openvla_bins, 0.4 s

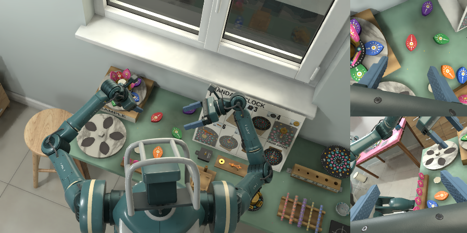R 46 5 1670, -93 30 20, -1 -59 81, 110. L -169 -57 1825, 38 23 90, 49 77 -40, 72. Base. Camera 1759, 7 -49 -87

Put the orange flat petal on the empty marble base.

128 128 128 128 128 128 255 153 186 142 134 175 159 196 128 128 128
